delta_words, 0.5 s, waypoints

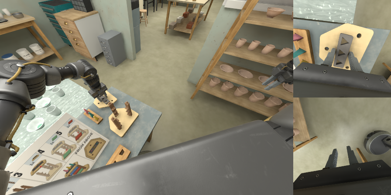R 722 437 400, -1 100 1, -30 0 -95, 30. L -336 617 435, 0 100 0, 63 0 78, 42. Base. Camera 670, 0 81 58, 100 0 0

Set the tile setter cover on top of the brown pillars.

R up 1 near 1 L up 2 tipaway 0 close 15 B500500500
